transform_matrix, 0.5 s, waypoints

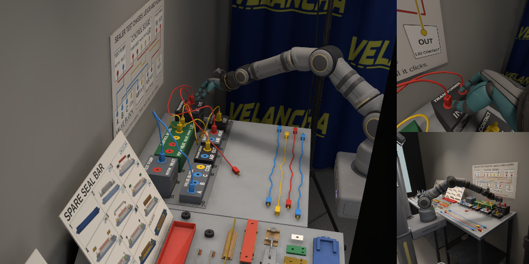R 681 -293 135, 67 25 -70, 36 -93 1, 13, tips 13 22 104, 13 57 106, 6 37 62. Base. Camera 340 1654 969, 15 -88 -44, -98 -19 3
matrix: 0.649 0.362 0.670 0.681 0.259 -0.932 0.253 -0.293 0.716 0.010 -0.698 0.135; gripper: 0.013; thumb: 0.013 0.022 0.104; index: 0.013 0.057 0.106; middle: 0.006 0.037 0.062
base: 0.000 0.000 0.000

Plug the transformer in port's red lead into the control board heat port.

matrix: 0.410 0.807 0.426 0.565 0.573 -0.591 0.567 -0.269 0.710 0.012 -0.705 0.141
